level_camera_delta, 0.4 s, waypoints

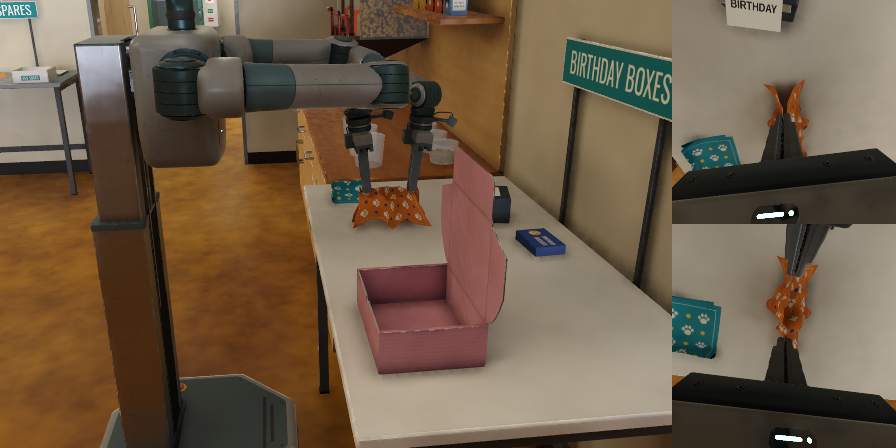R 77 569 1762, 11 99 1, 10 0 -99, 2. L 206 571 1776, -11 99 -1, 11 0 -99, 2. Base. Camera 1474, -1 36 93, 100 1 0

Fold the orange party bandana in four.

R497480514507500501501 L498480514507500501502 B500500500
